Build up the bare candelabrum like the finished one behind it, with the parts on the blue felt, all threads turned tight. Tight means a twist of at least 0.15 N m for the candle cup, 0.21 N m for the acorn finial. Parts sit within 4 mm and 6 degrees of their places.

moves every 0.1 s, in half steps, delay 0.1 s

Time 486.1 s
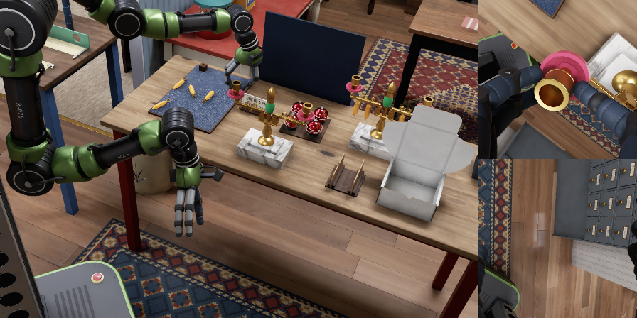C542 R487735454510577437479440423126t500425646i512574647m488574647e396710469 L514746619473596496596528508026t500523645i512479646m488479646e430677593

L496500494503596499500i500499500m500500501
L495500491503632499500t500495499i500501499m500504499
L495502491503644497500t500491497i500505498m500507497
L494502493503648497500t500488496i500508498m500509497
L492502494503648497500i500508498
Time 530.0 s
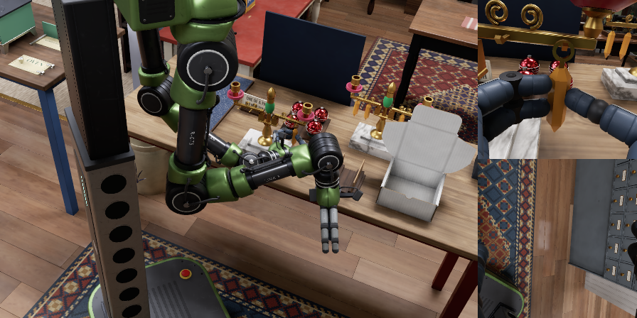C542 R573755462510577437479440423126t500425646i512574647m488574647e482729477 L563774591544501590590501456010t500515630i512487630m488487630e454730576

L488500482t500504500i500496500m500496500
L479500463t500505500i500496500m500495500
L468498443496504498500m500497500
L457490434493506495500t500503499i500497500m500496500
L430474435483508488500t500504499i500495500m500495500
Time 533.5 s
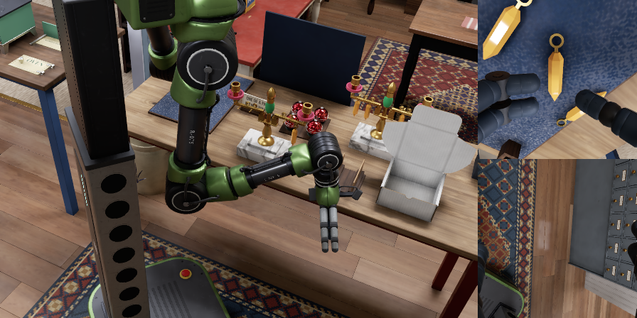C542 R573755462510577437479440423126t500425646i512574647m488574647e482729477 L472791689498600502402499478029t500524629i512478630m488478631e460722613

hold
hold
L499502497
hold
hold
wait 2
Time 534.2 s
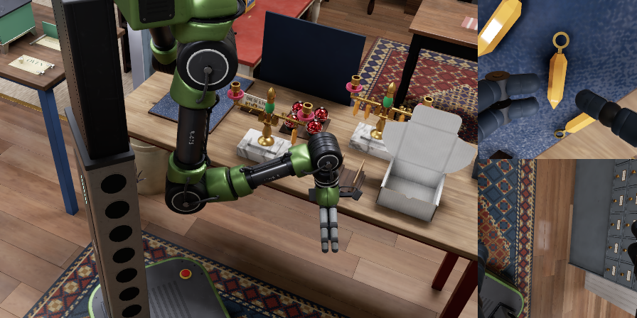C542 R573755462510577437479440423126t500425646i512574647m488574647e482729477 L472794690499600499403499475029t500524629i512478630m488478631e460722615

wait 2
L501514498501500498500
L502528496
L502540496
L501542498503502499500
L500536500
L500530500t500496500i500504500m500504500
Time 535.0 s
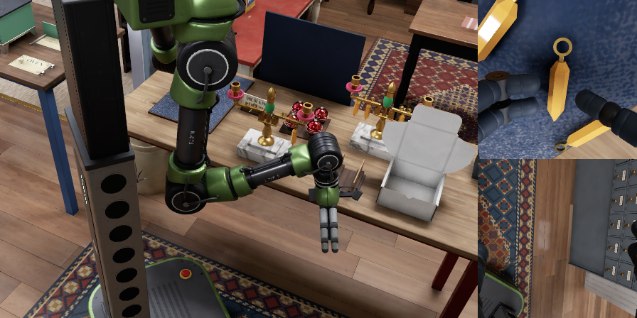C542 R573755462510577437479440423126t500425646i512574647m488574647e482729477 L472800689500600500403500476029t500524629i512478630m488478631e461721616

L500518500t500495500m500505500
L499510497500498500500t500495500i500505500m500505500
L499502497500500500500t500495500i500505500m500505500
Lt500495500i500505500m500505500
Lt500495500i500505500m500505500
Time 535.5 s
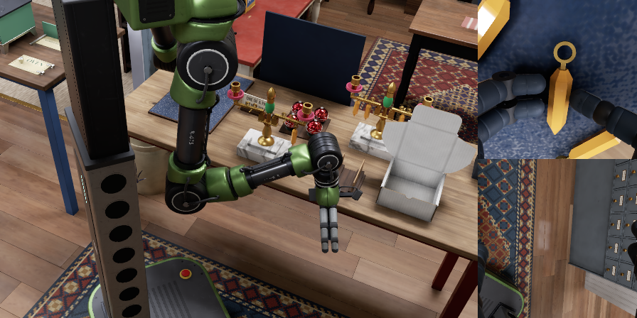C542 R573755462510577437479440423126t500425646i512574647m488574647e482729477 L472803690500600500403500476016t500517629i512484630m488484631e461721617

Lt500495500i500505500m500505500
Lt500500499i500500501m500502500
Lt500498498i500501499m500501499
Lt500496497i500502498m500502498
L498500499t500496498
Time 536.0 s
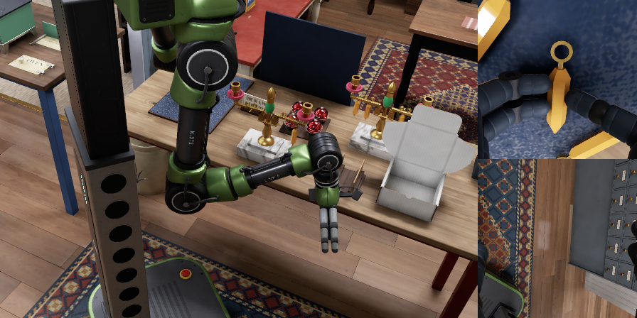C542 R573755462510577437479440423126t500425646i512574647m488574647e482729477 L472803689500600500403500476011t500515629i512486631m488487631e461721616

L498484499502502501500
L499464497504504502500
L498436488511512505500
L499414476523522508500
L499400447536534513500
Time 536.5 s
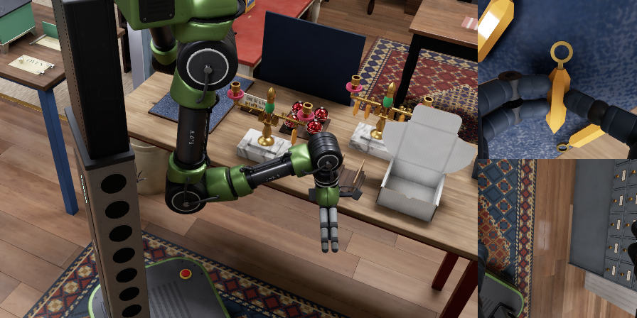C542 R573755462510577437479440423126t500425646i512574647m488574647e482729477 L472796689499600504402500480010t500514629i512486630m488487630e459724609

L498392423547546518500
L499394395545556526500
L502402377539564536500
L509416362525572548500
L516430357511578557500
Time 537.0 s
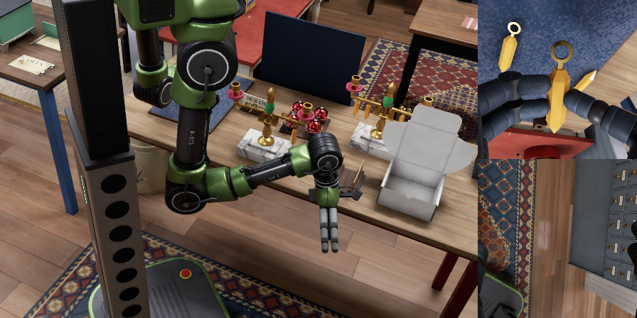C542 R573755461510577437479440423126t500425646i512574647m488574647e482729477 L472773670489593536403483516010t500514629i512486630m488487630e444730574

L522444351500586565500
L529454349496590570500
L533466357499592569500
L534476369503590564500
L534486380508590558500
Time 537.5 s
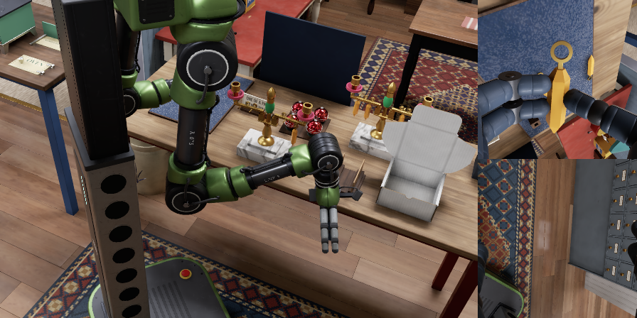C542 R573755462510577437479440423126t500425646i512574647m488574647e482729477 L478761639474582550450444566010t500514629i512486630m488487630e419725570

L539494388514590554500
L540498395517590551500
L545502400522592551500
L547504400525592550500
L557508398530596552500
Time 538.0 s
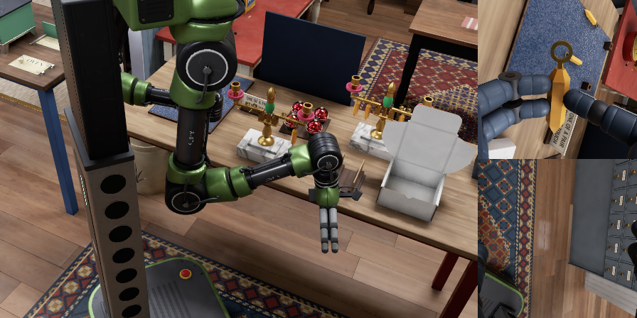C542 R573755462510577437479440423126t500425646i512574647m488574647e482729477 L487759616487565575525429566010t500514629i512486630m488487630e411721594

L565512397536598552500
L579518397546600555500
L592524396553598555500
L610530401560590554500
L623534411563578551500t500498500i500503499m500503499
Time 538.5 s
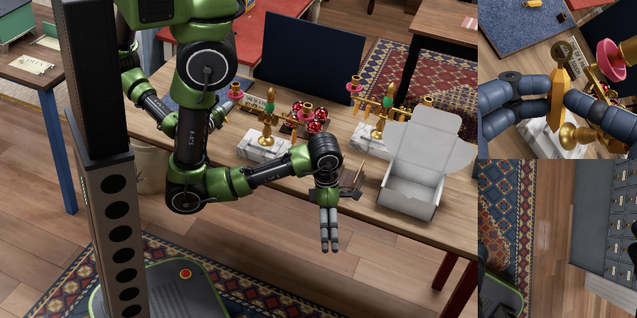C542 R573755462510577437479440423126t500425646i512574647m488574647e482729477 L505761595526540588581441503010t500514629i512486630m488487630e424723606

L633538428565560547500
L641540445563544542500
L641540471557528535500
L632538496548514529500t500496498i500504498m500504498
L610532517537504525500
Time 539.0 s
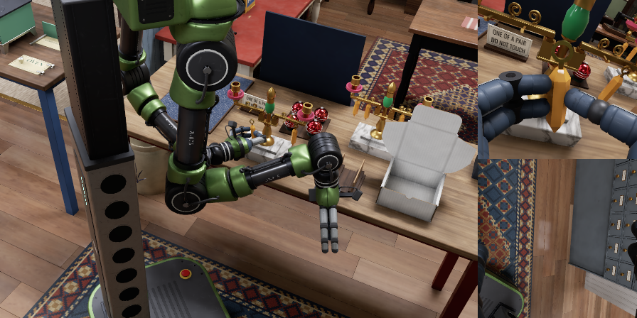C542 R573755461510577437479440423126t500425646i512574647m488574647e482729477 L534768582549511586586481454010t500514630i512487630m488487631e433728589

L587524531529498519500
L559516534521494513500
L536510533513494510500
L519504521507496505500
hold
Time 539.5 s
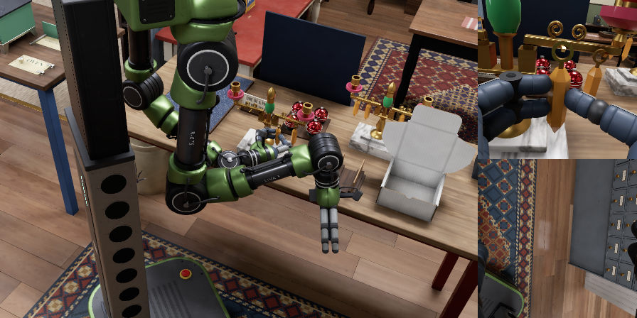C542 R573755461510577437479440423126t500425646i512574647m488574647e482729477 L550771588546501589589500454010t500514629i512487630m488487631e442730581

L501502503
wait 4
L497502501
hold
hold
hold
L501502507499500502500
L506504516
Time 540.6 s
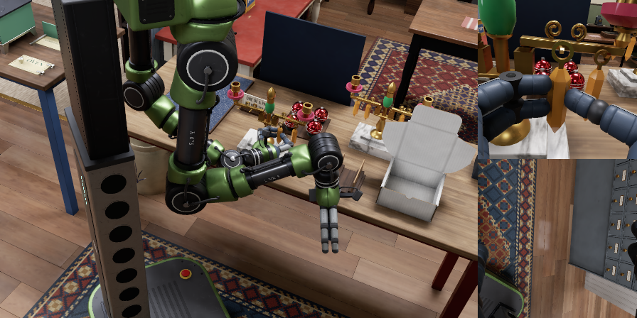C542 R573755461510577437479440423126t500425646i512574647m488574647e482729477 L550771589546500589589501454010t500514629i512487630m488487631e442730581

L509504519499500502500
L507506518
L506506516
L505508513
L503508512
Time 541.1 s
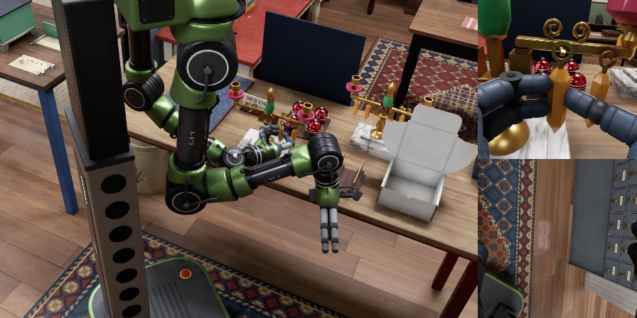C542 R573755462510577437479440423126t500425646i512574647m488574647e482729477 L552772593546501589589501454010t500514629i512487630m488487631e442730580

L503508512
L503508512
L502508510
L501508507
hold
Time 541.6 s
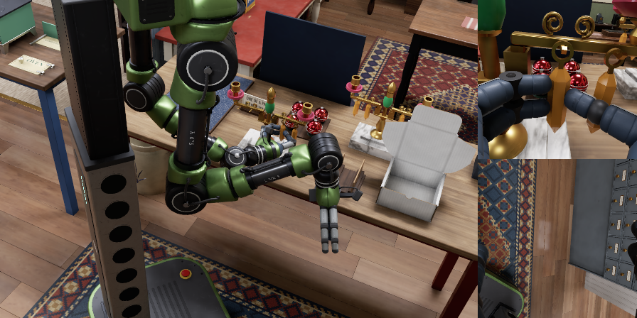C542 R573755462510577437479440423126t500425646i512574647m488574647e482729477 L554774596546501589589501454010t500514629i512487630m488487631e443730580

hold
hold
hold
Li500503499m500503499
Lt500499499i500501499m500501499
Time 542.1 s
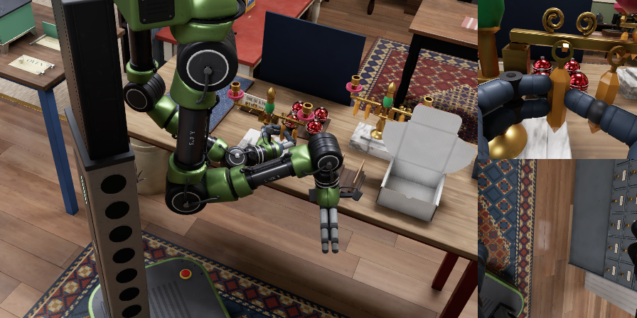C542 R573755461510577437479440423126t500425646i512574647m488574647e482729477 L554774596546501589589501454010t500514629i512487630m488487631e443730580

Lt500501500i500499500m500499500
L495500496t500502500i500498500m500498500
L488500482t500503500i500497500m500497500
L479498463t500504500i500496500m500496500
L474490448493498495500
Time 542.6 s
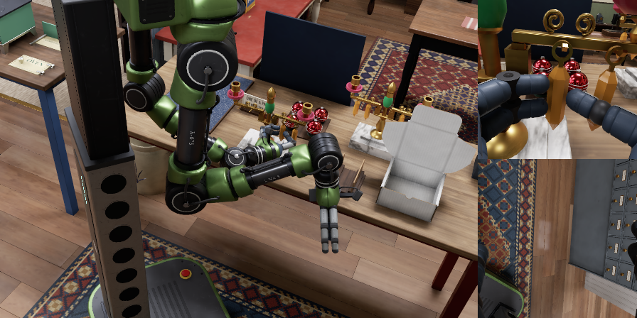C542 R573755462510577437479440423126t500425646i512574647m488574647e482729477 L552774593546501589589501454016t500517630i512484630m488484631e442730580

L475474441486494487500t500504500i500497500m500496500
L487436444466488468500t500505500i500495500m500494500
L496398453445480450500
L500368470425472436500t500503500m500497500
L496358485415464429500
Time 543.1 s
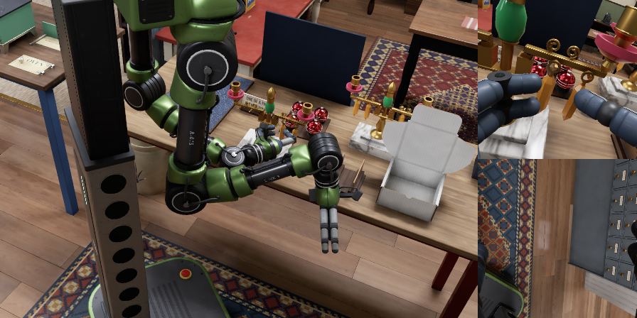C542 R573755461510577437479440423126t500425646i512574647m488574647e482729477 L550758582538517591589466469028t500523630i512478630m488478631e443730581

L488362512412458426500i500499500
L483372540413452424500
L478386571417446423500
L476400596422442423500
L477420621427438421500
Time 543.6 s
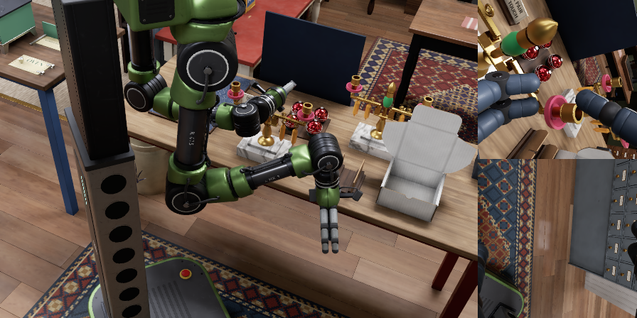C542 R573755461510577437479440423126t500425646i512574647m488574647e482729477 L546732591529556577554424536029t500524630i512478631m488478631e445730580

L476436638432434419500
L478456649438430415500
L479470656444430411500
L479484661452430408500
L478492663458430406500
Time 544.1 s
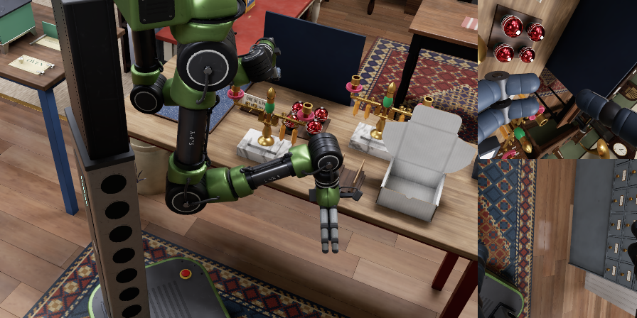C542 R573755461510577437479440423126t500425646i512574647m488574647e482729477 L542722623536570562476443579029t500524630i512478631m488478631e448730578

L475502661461430403500
L469510659466432401500
L462520656469430400500
L453528652471430401500
L440536646470428402500
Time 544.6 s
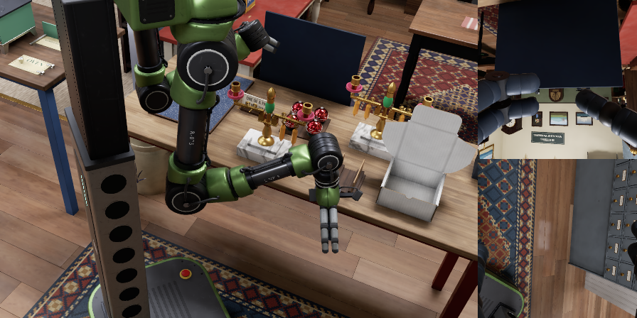C542 R573755462510577437479440423126t500425646i512574647m488574647e482729477 L536723657551554567418507557029t500524630i512478631m488478631e450730580

L428546639470426402500
L417558628467424403500
L409568618466424405500
L401578604465424409500
L395584592463424413500
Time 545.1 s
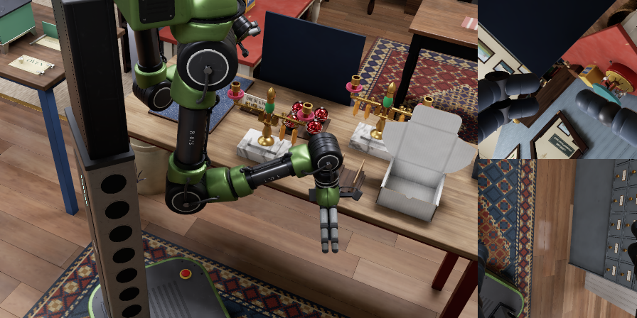C542 R573755462510577437479440423126t500425646i512574647m488574647e482729477 L519735685541537583432574501029t500524630i512478631m488478631e450730581

L393592578461424414500
L393598567460424416500
L393606552456424414500
L394610544454424413500
L396612536455424411500
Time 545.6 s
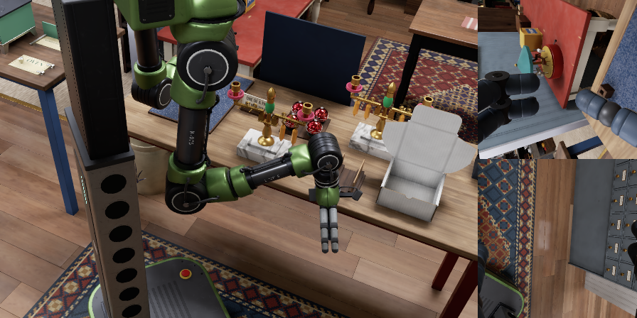C542 R573755462510577437479440423126t500425646i512574647m488574647e482729477 L496757700517546587504588453029t500524630i512478631m488478631e449730582

L399612533455424411500
L399610533457426408500
L397606537459428407500
L392602545460432409500
L394598550459440417500
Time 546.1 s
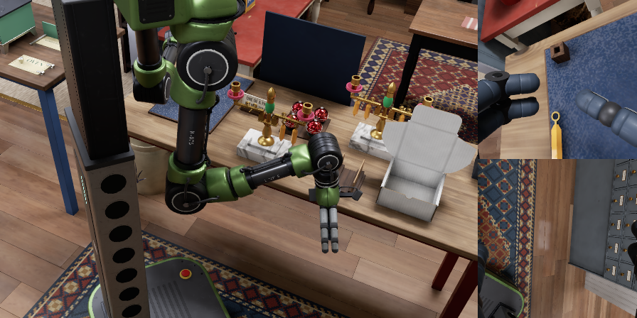C542 R573755462510577437479440423126t500425646i512574647m488574647e482729477 L473781708509565575580541455029t500524630i512478631m488478631e448730588

L418592545443462441500
L448582530425488466500
L475552498415510494500
L486520468414520518500
L485494452424518531500
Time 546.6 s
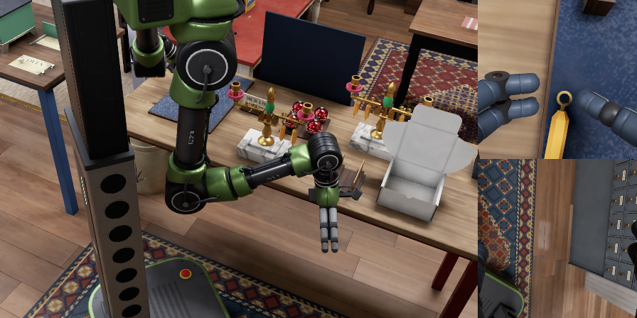C542 R572755462510577437479440423126t500425646i512574647m488574647e482729477 L461797711518592535590499457029t500524630i512477631m488478631e443722617

L484480452438514534500
L484480461455510529500
L488486473469506522500
L492494483482504512500
hold
